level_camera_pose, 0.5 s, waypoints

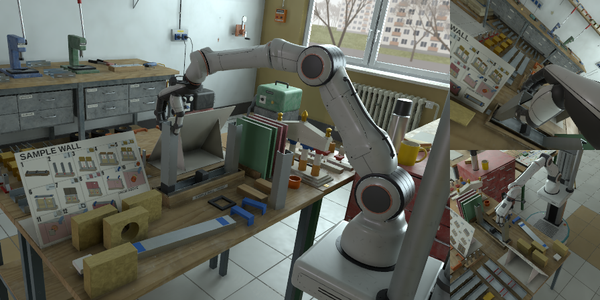R -161 455 1339, 0 100 0, -72 0 70, 43, tips 21 34 176, 34 98 178, 8 98 178, -15 61 79, -31 59 72. Base. Camera 759, 3 36 93, 100 -9 0
R460614585500600500428500570043t500500500i500500500m500500500r500500500l500500500 B500500500

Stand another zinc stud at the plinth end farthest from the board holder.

R460624585501600499429501570028t503535489i498481495m499482494l501500500
